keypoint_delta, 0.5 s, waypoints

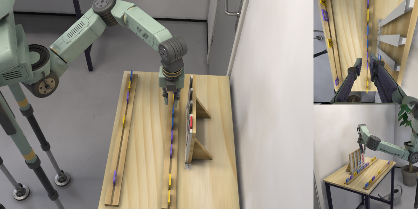R 50 944 776, 1 100 0, 100 -1 -7, 20. Base. Camera 1156, 0 78 63, 100 0 0

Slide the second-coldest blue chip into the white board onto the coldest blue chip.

R513628524499499501499499501 B500500500
